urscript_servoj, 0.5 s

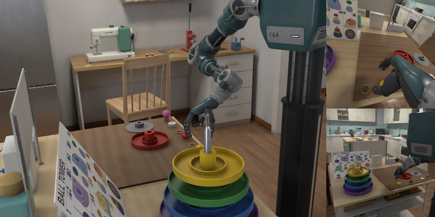R joints -9 51 -50 135 -20 -86 125, 322 -169 105, 30 24 -92, 61 -79 -1, 58, tips 15 11 125, 23 84 125, 6 84 126, -10 41 66, -22 39 60. Torso joints 792. Base. Camera 1191 637 616, -62 -71 -33, -74 67 -5
servoj([-0.1605, 0.8871, -0.8705, 2.3475, -0.3538, -1.5062, 2.1864])
rq_move(100)
set_thumb([0.015, 0.011, 0.125])
set_index([0.023, 0.084, 0.125])
set_middle([0.006, 0.084, 0.126])
set_ring([-0.010, 0.041, 0.066])
set_little([-0.022, 0.039, 0.060])
set_torso([0.792])
set_base([0.000, 0.000, 0.0000])

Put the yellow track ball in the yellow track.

servoj([-0.2544, 0.9377, -0.8530, 2.3417, -0.4008, -1.4907, 2.3069])
rq_move(99)
set_index([0.023, 0.084, 0.126])
set_middle([0.006, 0.083, 0.126])
set_little([-0.021, 0.040, 0.060])
